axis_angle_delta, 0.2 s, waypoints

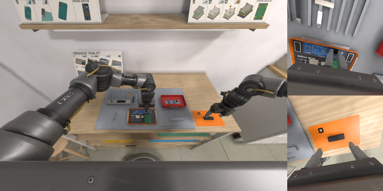R 414 -472 80, 0 0 -100, 1 -100 0, 86. L 487 -20 24, 0 1 -100, 1 -100 -1, 13. Base. Head 0 52. Camera 125 0 668, 62 0 -79, 0 -100 0

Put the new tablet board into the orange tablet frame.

right position: 0.0 0.0 0.0; rotation: 0.16 0.87 -0.47 0.1
left position: 0.0 0.0 0.1; rotation: 0.61 0.78 0.16 0.1; gripper: 2.8
base: 0.0 0.0 0.0
